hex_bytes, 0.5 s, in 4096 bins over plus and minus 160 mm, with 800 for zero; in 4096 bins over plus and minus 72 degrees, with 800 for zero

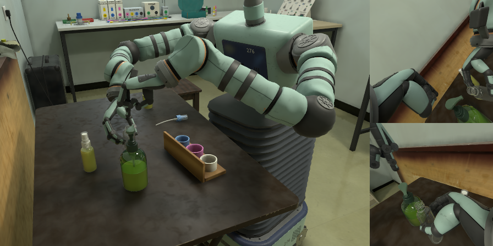R -158 390 716, 59 67 -44, -74 23 -64, 25, tips 13 19 104, 18 57 105, 3 57 105. L -133 289 640, -34 94 -6, 92 34 16, 0, tips 18 -37 68, 14 -40 105, 5 -37 63. Base. Camera 1235, 0 44 90, 100 1 0

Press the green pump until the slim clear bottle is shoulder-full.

86A8118827FE7F47ECDF08008008008008008008008008008068328B9800800800FFF800800800800800800800800800800800800
